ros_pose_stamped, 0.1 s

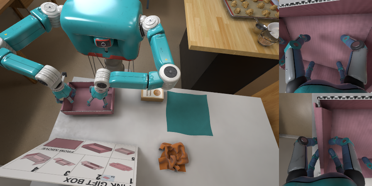R 452 -130 793, 1 0 -100, 59 81 0, 30, tips 0 -24 121, 19 0 119, 0 19 119, -24 0 121. L 429 24 788, 5 -32 -95, -80 56 -23, 100, tips 0 57 123, 57 0 123, 0 -57 123, -57 0 123. Base. Camera 726 267 1488, -47 -1 -88, -13 99 5
right_pose: {position: {x: 0.4520, y: -0.1299, z: 0.7929}, orientation: {x: 0.309, y: 0.951, z: 0.000, w: 0.006}}
right_gripper: {position: 0.0297}
right_thumb: {thumb_x: 0.0000, thumb_y: -0.0240, thumb_z: 0.1208}
right_index: {index_x: 0.0192, index_y: 0.0000, index_z: 0.1194}
right_middle: {middle_x: 0.0000, middle_y: 0.0191, middle_z: 0.1189}
right_ring: {ring_x: -0.0235, ring_y: 0.0000, ring_z: 0.1206}
left_pose: {position: {x: 0.4290, y: 0.0245, z: 0.7881}, orientation: {x: 0.445, y: -0.881, z: 0.156, w: 0.048}}
left_gripper: {position: 0.0999}
left_thumb: {thumb_x: 0.0000, thumb_y: 0.0566, thumb_z: 0.1230}
left_index: {index_x: 0.0567, index_y: 0.0000, index_z: 0.1230}
left_middle: {middle_x: 0.0000, middle_y: -0.0567, middle_z: 0.1233}
left_ring: {ring_x: -0.0569, ring_y: 0.0000, ring_z: 0.1229}
base: {forward: 0.0000, left: 0.0000, turn_left: 0.000}

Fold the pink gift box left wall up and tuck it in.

right_pose: {position: {x: 0.4522, y: -0.1314, z: 0.7811}, orientation: {x: 0.309, y: 0.951, z: -0.005, w: 0.004}}
right_gripper: {position: 0.0299}
right_thumb: {thumb_x: 0.0000, thumb_y: -0.0228, thumb_z: 0.1209}
right_index: {index_x: 0.0202, index_y: 0.0000, index_z: 0.1194}
right_middle: {middle_x: 0.0000, middle_y: 0.0204, middle_z: 0.1206}
right_ring: {ring_x: -0.0195, ring_y: 0.0000, ring_z: 0.1196}
left_pose: {position: {x: 0.4292, y: 0.0250, z: 0.7785}, orientation: {x: 0.446, y: -0.879, z: 0.162, w: 0.050}}
left_gripper: {position: 0.1005}
left_thumb: {thumb_x: 0.0000, thumb_y: 0.0568, thumb_z: 0.1236}
left_index: {index_x: 0.0570, index_y: 0.0000, index_z: 0.1229}
left_middle: {middle_x: 0.0000, middle_y: -0.0571, middle_z: 0.1231}
left_ring: {ring_x: -0.0584, ring_y: 0.0000, ring_z: 0.1235}
base: {forward: 0.0002, left: 0.0000, turn_left: 0.000}
